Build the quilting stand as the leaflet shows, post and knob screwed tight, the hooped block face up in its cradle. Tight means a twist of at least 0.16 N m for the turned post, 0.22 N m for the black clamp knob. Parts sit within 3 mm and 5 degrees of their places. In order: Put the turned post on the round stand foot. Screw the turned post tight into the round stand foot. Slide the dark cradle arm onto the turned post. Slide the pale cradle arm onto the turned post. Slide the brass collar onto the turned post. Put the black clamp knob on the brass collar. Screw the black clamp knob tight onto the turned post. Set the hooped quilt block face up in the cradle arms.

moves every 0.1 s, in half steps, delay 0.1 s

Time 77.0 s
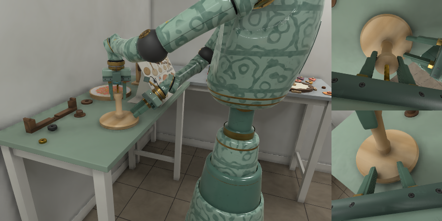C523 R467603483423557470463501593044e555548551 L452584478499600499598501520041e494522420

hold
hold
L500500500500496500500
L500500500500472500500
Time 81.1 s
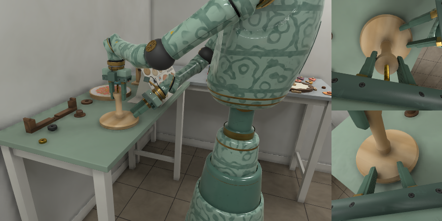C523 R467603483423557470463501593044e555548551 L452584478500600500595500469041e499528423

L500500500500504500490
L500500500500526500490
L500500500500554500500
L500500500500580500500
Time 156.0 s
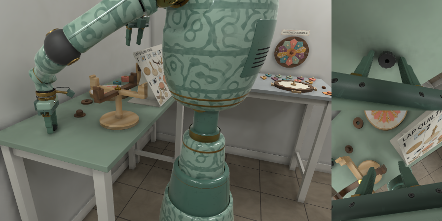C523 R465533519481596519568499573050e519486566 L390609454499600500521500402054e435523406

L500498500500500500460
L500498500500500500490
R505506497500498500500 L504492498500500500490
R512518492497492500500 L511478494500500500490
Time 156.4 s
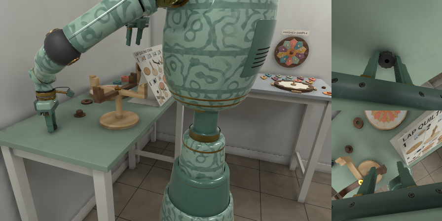C523 R464533519481596519568499573044e519486566 L390609454499600500521500402033e435523406

R521534489496484499500 L522462496500502500500
R531550482493476499500 L538446502501504498500
R538564478491472498500 L553438515501508498500
R542574476491468498500 L566436528500512500500
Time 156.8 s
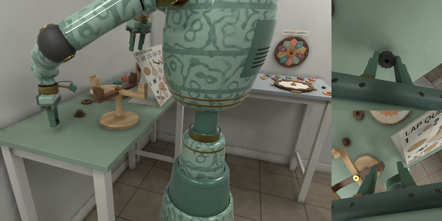C523 R469541516480597514559501580044e522494568 L395601454499600500519501402033e434519399

R539578473492466503500 L572436534498514499500
R532576472493466508500e551594497 L575436536498516499500
R522570472497466513500 L576436538500516497500
R514562472497468519500 L575436536500516497500
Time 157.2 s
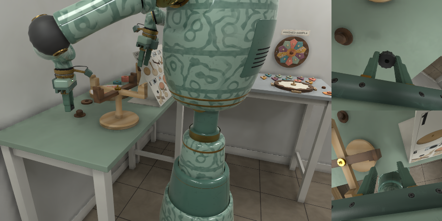C523 R477557511476597502537507593044e531513568 L410587461498600500509501400033e433514394

R507556471499470523500 L572436537498516499500
R501552472502472525500 L573436538500516500500
R497548473502476528500 L575436539501516498500
R493542475502478528500 L575436539500514497500
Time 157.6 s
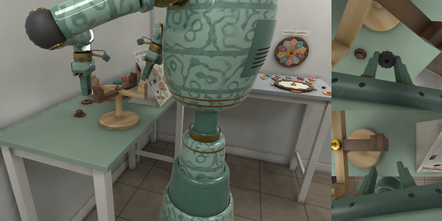C523 R478570504461592494513511599044e542527566 L426573469498600501497501400033e431511397

R490540475502478528500 L573448538498512499500
R487538475500478530500 L569470534498510499500
R487536475502478531500 L557492529500508500500
R487536475502478531500 L541506520
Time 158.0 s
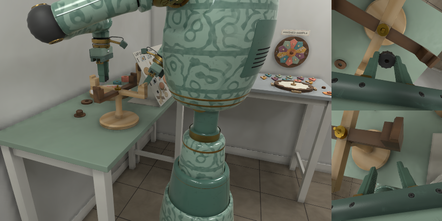C523 R476579498444582487493511599044e550534564 L441563477498600501488501401033e428509406

R487536475502478531500 L525508511
R487536475502478531500
R490538472502480528500
R491540468500482524500
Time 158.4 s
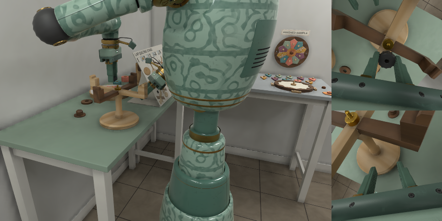C523 R474587493430567478475505597044e556538562 L447564480498600501486501401033e428510410

R494536468500486518500
R497530473499490510500
R499520483
R500508494
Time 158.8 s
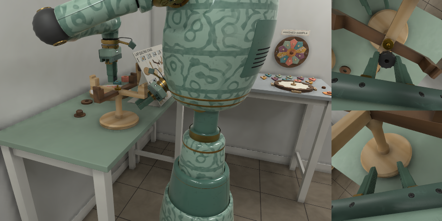C523 R472595486424557470463501593044e558543557 L447564480498600501486501401033e428510410

R500502500500500500500
hold
R500498500
L506500500
L517502499
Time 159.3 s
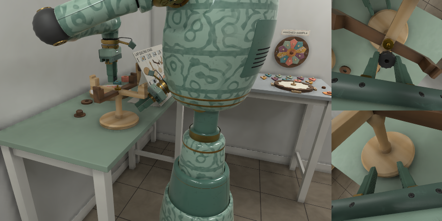C523 R472597485424557469463501593044e557543556 L447564480498600501486501401033e428510410

R496502499 L524504497498500499500
R488508495502500501500 L524506497
R481516494 L517508499
R477520493 L507512498
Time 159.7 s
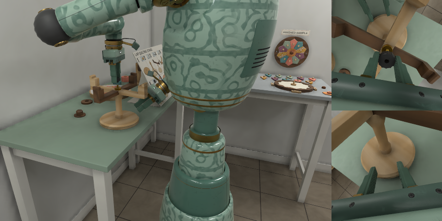C523 R471597485424557469463500593044e556544555 L451565480499600501486500401033e428511411

R481520494 L501516498
R490518496 L500518500
R498516499 L502512501
R501514498
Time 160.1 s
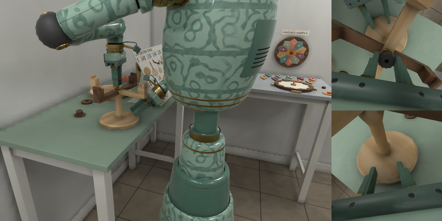C523 R467602483424557469463500593044e554545551 L452568479499600501486500401033e429513411

R501510498
hold
hold
R502508504
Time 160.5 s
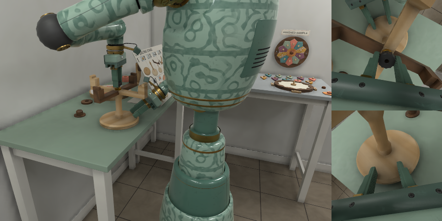C523 R467603483423556469463500593044e554546550 L452569479499600501486501401032e429514411

hold
L502498501500514500500
L502498501500540500500
L502498501500568500500
L502498501501592498500e507512498
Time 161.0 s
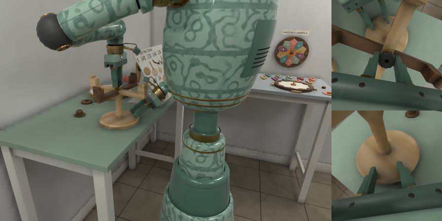C523 R467603483423556469463500593044e554546550 L452569479499600501473500404032e429514411

L502498501501606498500
L503498500501608498500
L502498501501608498500
L502498501501608498500
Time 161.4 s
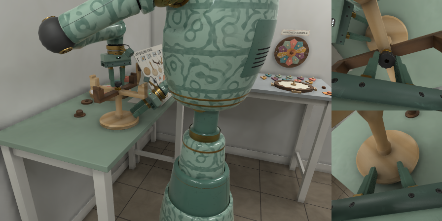C523 R467603483423556469463500593044e554546550 L452569479499600501415499448032e430516410

L502498501501608498500e507514498
L503498500501608498500
L503498500501608498500
L502498501500608497500
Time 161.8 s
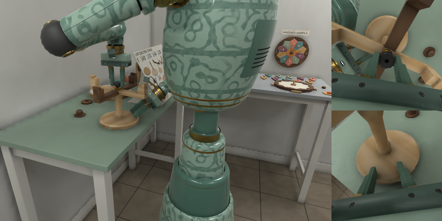C523 R467603483423556469463500593044e554546550 L452569479498600501404498527032e432518410

L503498503500608497500
L504498501500608497500e508514499
L503498500500608497500
L503498500500608497500
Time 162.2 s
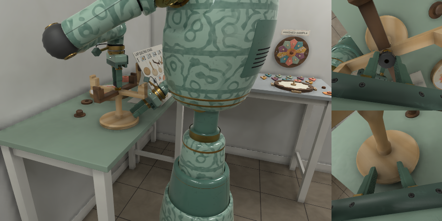C523 R467603483423556469463500593044e554546550 L452569479498600501454498589032e433520410

L502498501498608499500
L502498501498608499500
L502500501498608499500e509514502
L502500501498608499500
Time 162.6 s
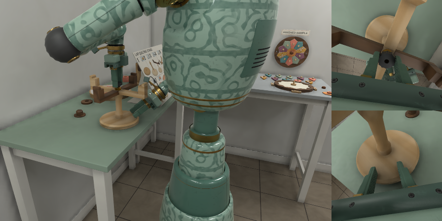C523 R467603483423556469463500593044e554546550 L452569479498600501534500594032e434522410

L503500500498608499500
L503500500498606499500
L504500501500608500500e510516501
L504498501500608500500
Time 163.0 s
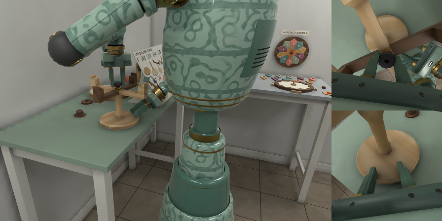C523 R467603483423556469463500593044e554546550 L452569479498600501592501540032e436524410

L503500503500608500500
L502500501500608497500e513516501
L502500501500598497500
L504498501501578498500
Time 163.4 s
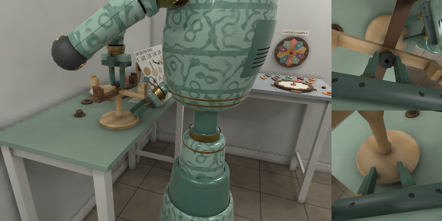C523 R467603483423556469463500593044e554546550 L452569479498600501591502459032e438528410

L504498501501550498500
hold
L504498501500504500500
hold
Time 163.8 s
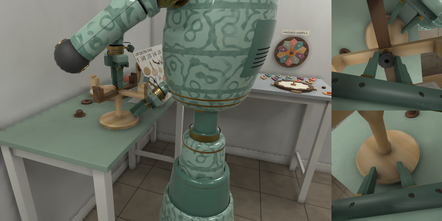C523 R467603483423556469463500593044e554546550 L452569479498600501569502427032e439529410

L503498500501500498500
hold
hold
L504498501
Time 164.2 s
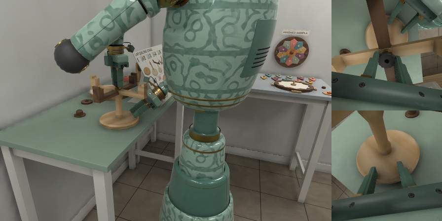C523 R467603483423556469463500593044e554546550 L452569479498600501568502427032e439529410

L504498501500500500518
hold
hold
hold
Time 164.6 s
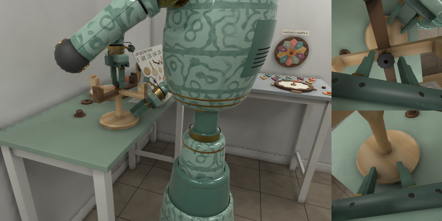C523 R467603483423556469463500593044e554546550 L453569480498600501568502426050e439529410

L498500499500484500500
L498500499500458500500
L499500502500432500500e497496497
L499500502501410498500
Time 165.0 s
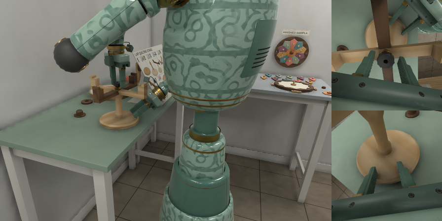C523 R467603483423556469463500593044e554546550 L452569479498600501578502438050e438528410

L500500500500398500500
L500500500500394500500e492490501
L500500500500394500500
L500500500500394500500
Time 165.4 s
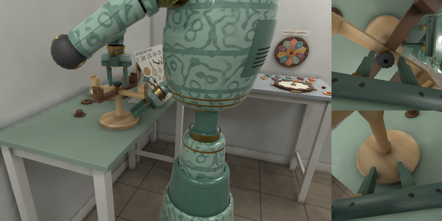C523 R467603483423556469463500593044e554546550 L452569480499600501600501506050e437526410

L498498499500394500500e494490500
L500498500500394500500
L500500500500396500500
L500500500500394500500e494492500
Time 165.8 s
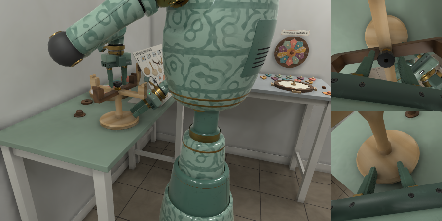C523 R467603483423556469463500593044e554546550 L452569480498600501556500583050e435523410

L498500499500394500500
L498500499500394500500
L500500500500394500500
L500498500500394500500e496494502
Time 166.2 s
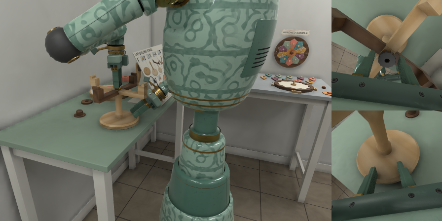C523 R467603483423556469463500593044e554546550 L452569479498600501489498599050e434521410

L500500500500392500500
L500500500500394500500
L498500499500394500500
L500500500500394500500e496494502
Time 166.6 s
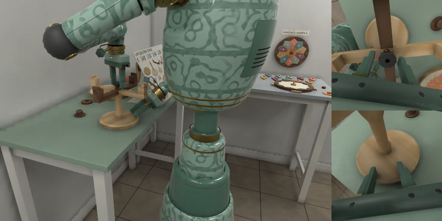C523 R467603483423556469463500593044e554546550 L452569479497600501420497560050e432519410

L500500500500396500500
L500498500500394500500
L500498500500394500500
L500500500500394500500e497494500
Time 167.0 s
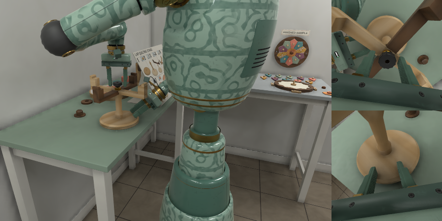C523 R467603483423556469463500593044e554546550 L452569479497600500401498485050e431517411

L500500500500394500500
L500500500500394500500
L500500500500394500500
L500498500503394500500e498496496
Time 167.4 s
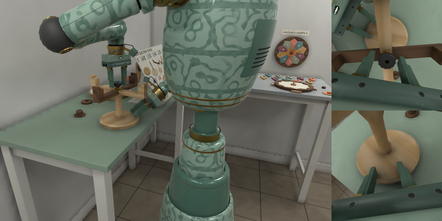C523 R467603483423556469463500593044e554545550 L452569479498600500443499418050e430515411

L500500500502406501500
L500500500500424500500
L500500500500450500500
L500498500500478500500
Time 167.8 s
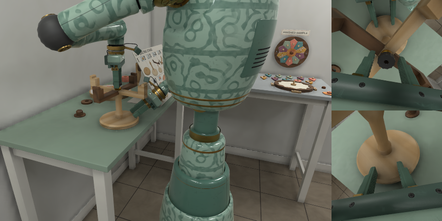C523 R467603483423556469463500593044e554546550 L452569480498600501510501400050e429514411

hold
hold
hold
L500500500500500500460
L498500499500500500460
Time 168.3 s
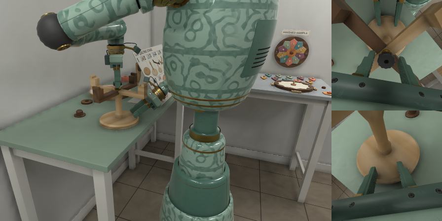C523 R467603483423556469463500593044e554546550 L452569480498600501520501402050e429514411

L498500499500500500460
L500500500500500500490
L500500500500516500490
L500500500500542500490
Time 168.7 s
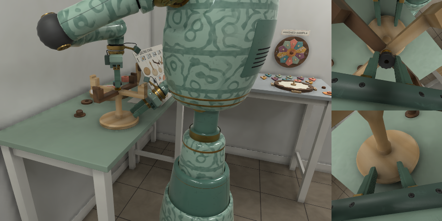C523 R467603483423556469463500593044e554546550 L452569480498600501520501402032e429514411

L500500500501568498500
L500500500500590497500e505512497
L500500500498602499500
L500500500500604500500
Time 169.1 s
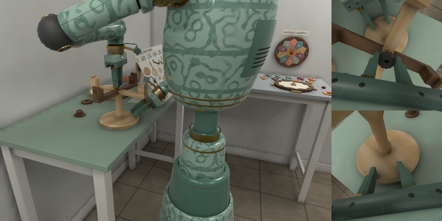C523 R467603483423556469463500593044e554546550 L452569479499600500472500404032e430515411

L500500500500606500500
L500500500498606499500
L502500501498606499500e507514501
L502500501500606500500
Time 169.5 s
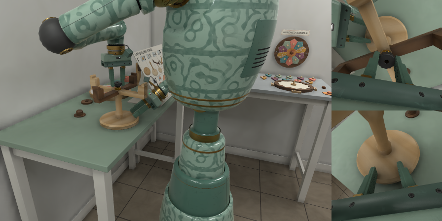C523 R467603483423556469463500593044e554546550 L452569479498600500411499454032e430516411

L502500501501608498500
L503500503498608499500
L503500503498606499500
L503502503500606497500e508514499
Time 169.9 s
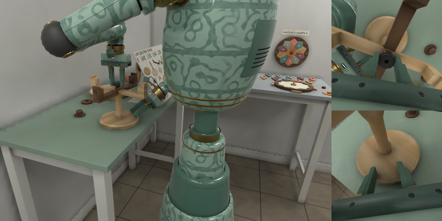C523 R467603483423556469463500593044e554546550 L452569479497600500406498533032e432518411

L504502501500606497500
L504500501498606499500
L506502502498606499500
L506502500498606499500e508516499
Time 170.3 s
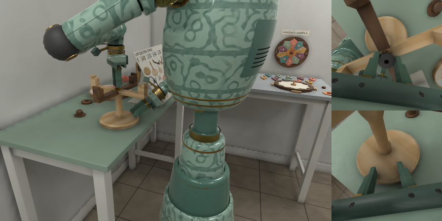C523 R467603483423556469463500593044e554546550 L452569479497600501458498591032e433521410

L506502500497608497500
L506502500497608497500
L506502500497606497500
L504502498497606497500e510514501
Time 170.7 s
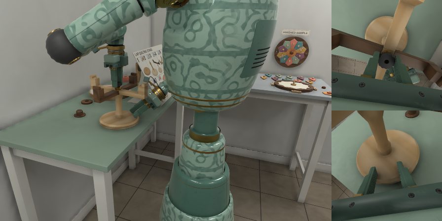C523 R467603483423556469463500593044e554546551 L452569480497600502537500593032e434523410

L504502498498606499500
L504502498498606499500
L503502500497606500500
L503500500499606502500e510514504
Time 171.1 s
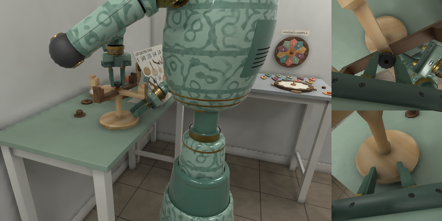C523 R467603483423556469463500593044e554546550 L452569480498600502593501537032e436526409

L503500500499608502500
L503502500499606502500
L503502500500596500500e511514502
L503500500500578500500
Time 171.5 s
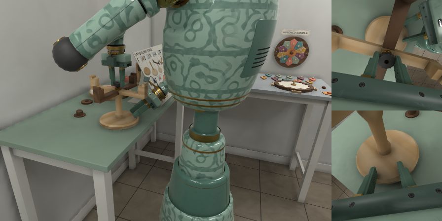C523 R467603483423556469463500593044e554546550 L452569479499600501591502458032e438528409

L502500501500550500500
L502500501500522500500
hold
hold
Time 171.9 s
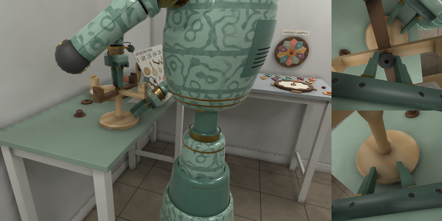C523 R467603483423556469463500593044e554546550 L452569479499600501567501426032e439529410

L500500500500500500518
hold
hold
hold
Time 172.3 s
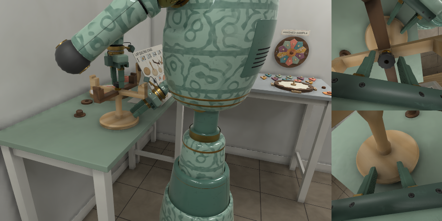C523 R467603483423556469463500593044e554546550 L452569479499600501567501426050e439530410

L500500500500496500500
L498500499500484500500
L497500497500464500500
L498500499499432502500e496494499
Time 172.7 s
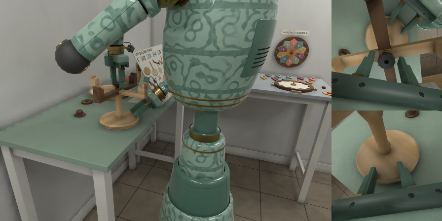C523 R467603483423556469463500593044e554546550 L452569479499600501571501429050e439529410

L500500500499406502500
L500500500500394500500
L500500500500392500500e491490498
L498498499500392500500
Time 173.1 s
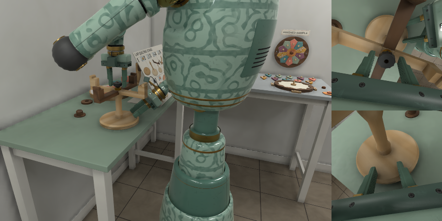C523 R467603483423556469463500593044e554545550 L452570479499600501599501486050e437527409

L500498500500392500500
L499500502500392500500e493490502
L500500500498392499500
L500500500498392499500
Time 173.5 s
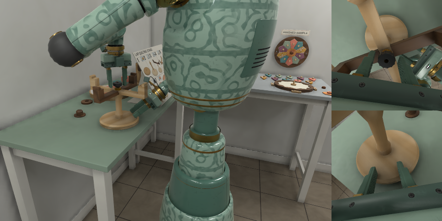C523 R467603483423556469463500593044e554546550 L452570479499600501571500571050e435524409

L500500500500392500500e494492500
L498498499499392502500
L500500500498392499500
L500500500500392500500e497492500
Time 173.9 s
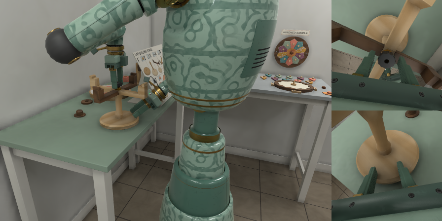C523 R467603483423556469463500593044e554546551 L452569479499600501496499600050e433521409

L500500500500392500500
L501500498498392499500
L500500500498392499500
L499498502499392502500e496494502
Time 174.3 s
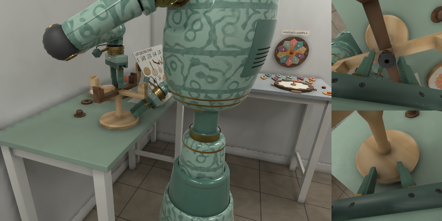C523 R467603483423556469463500593044e554546550 L452570479499600501431499572050e433520409

L500500500499392502500
L500500500500392500500
L498500499500392500500
L498498499500390500500e497494500
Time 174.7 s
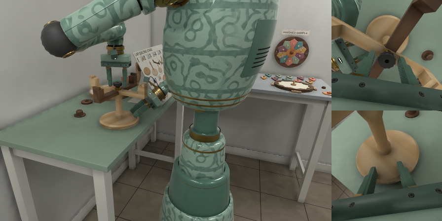C523 R467603483423556469463500593044e554545550 L452570479499600501401499488050e431517410

L500500500498390499500
L500500500498392499500
L500500500500392500500
L500500500500392500500e497496500
